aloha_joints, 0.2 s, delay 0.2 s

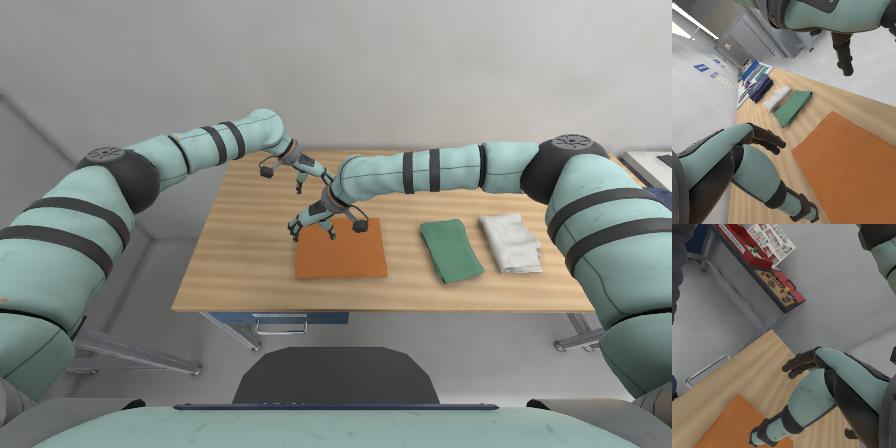R joints 80 33 -88 94 108 -43 -11, 397 57 1043, 0 0 -100, -2 100 0, 75, tips 13 -5 104, 18 83 105, 3 83 105. L joints 76 32 -81 55 141 -65 -48, 550 62 1043, 0 -1 -100, -3 100 -1, 75, tips 13 4 105, 18 -83 105, 4 -83 105. Torso joints 407. Base. Head 0 53. Camera 69 6 1532, 60 0 -80, 0 -100 0
[1.326, 0.557, -1.405, 0.964, 2.458, -1.131, -0.836, 0.93, 0.013, 0.004, 0.105, 0.018, -0.083, 0.105, 0.004, -0.083, 0.105, 1.391, 0.577, -1.542, 1.639, 1.888, -0.754, -0.192, 0.93, 0.013, -0.005, 0.104, 0.018, 0.083, 0.105, 0.003, 0.083, 0.105, 0.407, 0.000, 0.000, 0.000, 0.000, 0.920]

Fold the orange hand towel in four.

[1.324, 0.562, -1.405, 0.970, 2.458, -1.130, -0.837, 0.92, 0.013, 0.004, 0.105, 0.018, -0.082, 0.105, 0.004, -0.083, 0.105, 1.393, 0.574, -1.543, 1.638, 1.886, -0.754, -0.188, 0.93, 0.013, -0.005, 0.104, 0.018, 0.083, 0.105, 0.003, 0.083, 0.105, 0.407, 0.038, -0.057, 0.002, 0.000, 0.920]
